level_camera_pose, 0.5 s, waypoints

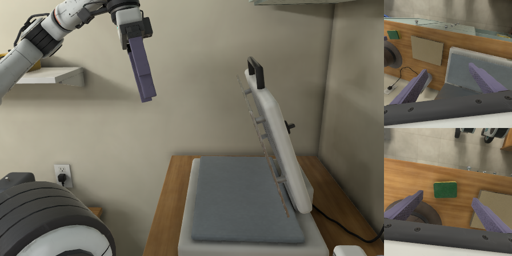R -83 374 142, 0 100 0, 6 0 100, 128. L -100 150 680, 23 94 -25, -21 30 93, 108. Camera 535, -1 32 95, 100 2 0
R479593285500600500506500600128 L475537420523594475479530593108

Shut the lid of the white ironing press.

R479593286 L498532439562567459461571559044
